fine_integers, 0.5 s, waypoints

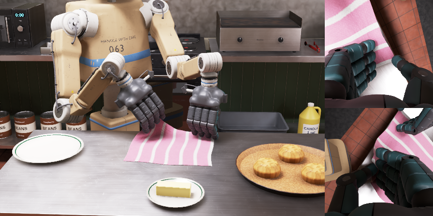R 476 -154 964, 28 43 -86, 96 -21 21, 0, tips 0 -17 180, 43 3 183, 14 3 183, -14 3 183, -43 3 183. L 623 0 926, 0 -2 -100, -30 96 -2, 39, tips 0 46 181, 43 -19 183, 14 -19 183, -14 -19 183, -43 -19 183. Camera 1706 -1188 1592, -70 62 -34, 67 75 -1
47614,-15427,96372,-21958,-18768,-7721,0,0,-1677,18003,4273,323,18339,1424,329,18341,-1424,329,18341,-4273,318,18336,62290,10,92637,4701,-31043,260,3918,0,4637,18069,4273,-1861,18330,1425,-1861,18330,-1424,-1861,18330,-4273,-1862,18330

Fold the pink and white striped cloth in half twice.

47693,-15007,96405,-21978,-18781,-7606,38,0,525,16969,4273,-672,17886,1424,-671,17886,-1424,-672,17886,-4273,-674,17885,62271,67,92216,4533,-31075,130,3100,0,4398,18034,4273,-1098,18356,1424,-1098,18356,-1424,-1097,18356,-4273,-1098,18356
